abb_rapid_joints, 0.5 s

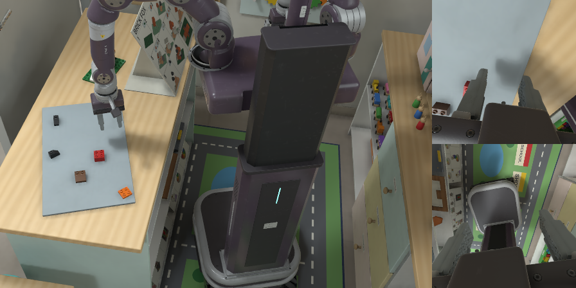R joints -14 22 32 119 0 7 14, 328 -119 958, 0 0 -100, 0 -100 0, 94. L joints 86 34 47 94 5 5 -86, 83 497 863, 1 0 -100, 9 -100 0, 45. Torso joints 808. Base. Camera -1070 444 2065, 64 -17 -75, -18 -98 6
T_ROB_R: MoveAbsJ [-14.3,22.4,31.7,118.9,0.2,7.1,14.1], vmax, fine, tool0;
T_ROB_R: g_MoveTo 94.0;
T_ROB_L: MoveAbsJ [86.0,34.4,47.2,93.7,4.9,4.8,-85.7], vmax, fine, tool0;
T_ROB_L: g_MoveTo 45.3;
Set_torso [808.3];
Set_base [0.0,0.0,0.0];

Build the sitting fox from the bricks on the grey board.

T_ROB_R: MoveAbsJ [-14.3,22.4,31.7,118.9,-0.2,7.0,14.5], vmax, fine, tool0;
T_ROB_L: MoveAbsJ [110.0,38.2,44.1,94.2,1.0,3.5,-93.8], vmax, fine, tool0;
